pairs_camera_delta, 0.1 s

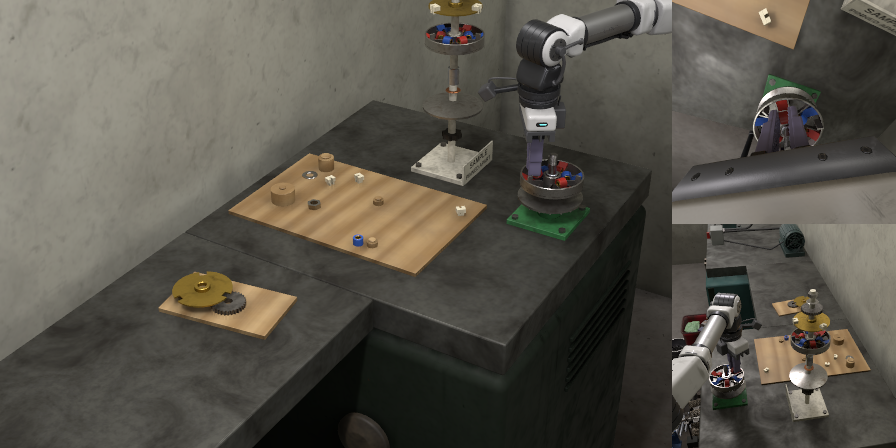R 339 -100 1839, 4 85 53, 3 -53 85, 13. Base. Camera 1856, -3 -85 -52

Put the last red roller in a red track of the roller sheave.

position x=+0 y=+3 z=+2 rotation rx=+0.0 ry=+0.0 rz=+0.0 grip=-3
